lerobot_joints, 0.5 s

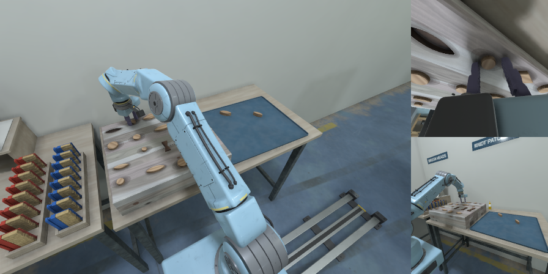R joints -5 53 22 57 -43 86 -46, 701 166 116, 1 0 -100, 71 -71 1, 36. Torso joints 399. Base. Camera 13 148 629, 63 -32 -71, -45 -89 0
{"j1.pos": -5.2, "j2.pos": 52.8, "j3.pos": 21.8, "j4.pos": 57.0, "j5.pos": -43.5, "j6.pos": 86.2, "j7.pos": -45.6, "grip.pos": 50, "t1.pos": 399.3, "forward.pos": 0.0, "left.pos": 0.0, "turn_left.pos": 0.0}

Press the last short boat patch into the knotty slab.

{"j1.pos": 0.7, "j2.pos": 47.4, "j3.pos": 22.0, "j4.pos": 63.1, "j5.pos": -41.9, "j6.pos": 85.4, "j7.pos": -49.5, "grip.pos": 42, "t1.pos": 399.3, "forward.pos": 0.0, "left.pos": -0.2, "turn_left.pos": 0.0}
